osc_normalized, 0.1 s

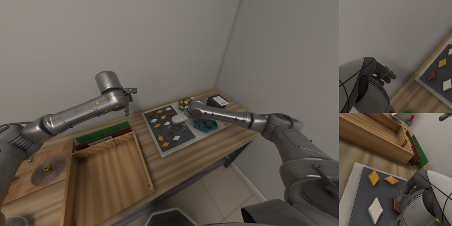R 572 -141 62, 0 -1 -100, 15 99 -1, 20, tips 15 25 123, 17 76 124, 7 47 80, -11 43 71. L 661 126 239, 0 0 -100, -100 0 0, 104, tips 9 10 133, 25 -112 135, 6 -113 135, -11 -113 131. Camera 138 -15 658, 71 -13 -69, -17 -98 0

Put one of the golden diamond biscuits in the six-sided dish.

[-0.021, 0.135, -0.015, 0.000, 0.000, 0.000, 0.60, 0.000, 0.000, 0.000, 0.000, 0.000, 0.000, 0.000, 0.000, 0.000, 0.000, 0.000, 0.000, 0.000, 0.000, 0.000, 0.000, 0.000, 0.000, -1.00, 0.000, 0.000, 0.000, 0.000, 0.000, 0.000, 0.000, 0.000, 0.000, 0.000, 0.000, 0.000]
